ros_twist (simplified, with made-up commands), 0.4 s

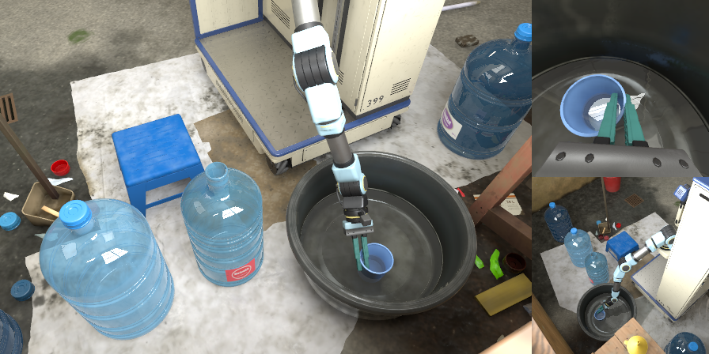R 839 -238 104, 71 -21 -67, -35 -93 -8, 10. Camera 1199 -730 1241, -55 27 -79, 45 89 -1

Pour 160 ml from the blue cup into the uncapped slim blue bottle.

twist: {linear: {x: -0.002, y: -0.004, z: 0.040}, angular: {x: 0.00, y: 0.01, z: 0.00}}
gripper: {position: 0.008}
